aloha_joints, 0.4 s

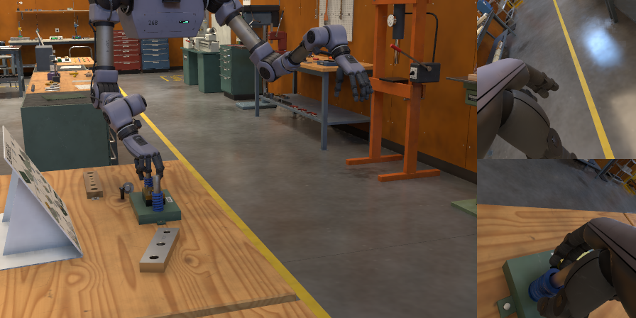R joints 2 5 95 24 -65 -31, 478 -250 80, 0 1 -100, 88 48 0, 44, tips 15 17 124, 23 76 125, 5 76 125, -11 40 66, -27 37 59. L joints 26 26 93 25 -82 1, 593 425 293, 0 0 -100, -100 0 0, 96, tips 15 12 123, 26 -105 124, 5 -106 125, -16 -106 122, -40 -102 103. Torso joints 686. Base. Camera 2120 -827 571, -85 46 -25, 48 88 -1
[0.452, 0.446, 1.626, 0.442, -1.427, 0.024, 1.00, 0.015, 0.012, 0.123, 0.026, -0.105, 0.124, 0.005, -0.106, 0.125, -0.016, -0.106, 0.122, -0.040, -0.102, 0.103, 0.030, 0.095, 1.664, 0.424, -1.127, -0.541, 0.45, 0.015, 0.017, 0.124, 0.023, 0.076, 0.125, 0.005, 0.076, 0.125, -0.011, 0.040, 0.066, -0.027, 0.037, 0.059, 0.686, 0.000, 0.000, 0.000]

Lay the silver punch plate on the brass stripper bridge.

[0.452, 0.446, 1.626, 0.442, -1.427, 0.024, 1.00, 0.015, 0.012, 0.123, 0.026, -0.105, 0.124, 0.005, -0.106, 0.125, -0.016, -0.106, 0.122, -0.040, -0.102, 0.103, 0.032, 0.109, 1.808, 0.413, -1.260, -0.476, 0.46, 0.015, 0.017, 0.124, 0.023, 0.076, 0.125, 0.005, 0.076, 0.125, -0.011, 0.041, 0.065, -0.027, 0.037, 0.060, 0.686, 0.000, 0.000, 0.000]
